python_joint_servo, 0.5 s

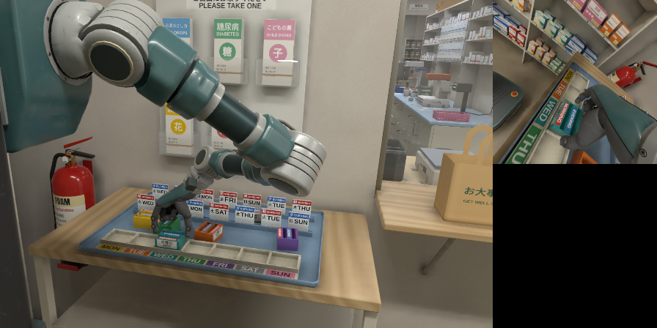R joints 30 50 -61 102 83 -53 -56, 395 -95 62, -2 1 -100, 2 100 1, 51, tips 15 1 124, 15 92 125, 6 44 67, -10 42 57, -21 40 52. Torso joints 833. Base. Camera -476 -450 527, 94 17 -28, 19 -98 3
arm.servo_j([0.523, 0.871, -1.061, 1.779, 1.440, -0.926, -0.969])
arm.gripper.move(0.051)
arm.move_thumb(0.015, 0.001, 0.124)
arm.move_index(0.015, 0.092, 0.125)
arm.move_middle(0.006, 0.044, 0.067)
arm.move_ring(-0.010, 0.042, 0.057)
arm.move_little(-0.021, 0.040, 0.052)
torso.move(0.833)
base.move(0.000, 0.000, 0.000)

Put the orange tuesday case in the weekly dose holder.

arm.servo_j([0.580, 0.893, -0.978, 1.611, 1.569, -0.973, -1.061])
arm.gripper.move(0.044)
arm.move_thumb(0.015, 0.006, 0.124)
arm.move_index(0.015, 0.089, 0.125)
arm.move_middle(0.006, 0.043, 0.074)
arm.move_ring(-0.010, 0.040, 0.066)
arm.move_little(-0.021, 0.040, 0.059)
